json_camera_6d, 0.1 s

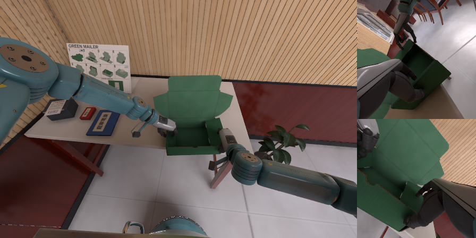R 183 100 583, 2 33 95, 6 -94 32, 43, tips 15 8 124, 15 88 126, 6 45 64. L -46 79 630, 4 57 82, -100 4 2, 11, tips 16 -29 124, 15 -67 125, 6 -44 70. Base. Head 3 49. Camera 1357, 0 -66 -75
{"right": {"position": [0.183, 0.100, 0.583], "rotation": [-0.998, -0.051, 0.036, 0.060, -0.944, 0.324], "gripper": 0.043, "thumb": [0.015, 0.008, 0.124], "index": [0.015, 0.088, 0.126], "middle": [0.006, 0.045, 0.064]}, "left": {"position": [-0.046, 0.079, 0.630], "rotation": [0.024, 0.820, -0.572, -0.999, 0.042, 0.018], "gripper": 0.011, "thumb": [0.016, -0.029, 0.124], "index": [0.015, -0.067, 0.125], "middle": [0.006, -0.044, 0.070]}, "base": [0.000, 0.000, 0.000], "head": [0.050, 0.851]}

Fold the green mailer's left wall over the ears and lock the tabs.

{"right": {"position": [0.185, 0.109, 0.590], "rotation": [-0.998, -0.054, 0.038, 0.063, -0.939, 0.337], "gripper": 0.028, "thumb": [0.016, 0.010, 0.124], "index": [0.015, 0.082, 0.126], "middle": [0.006, 0.045, 0.066]}, "left": {"position": [-0.051, 0.085, 0.635], "rotation": [0.024, 0.810, -0.587, -0.999, 0.042, 0.017], "gripper": 0.000, "thumb": [0.016, -0.038, 0.122], "index": [0.016, -0.057, 0.123], "middle": [0.006, -0.043, 0.071]}, "base": [0.000, 0.000, 0.000], "head": [0.049, 0.850]}
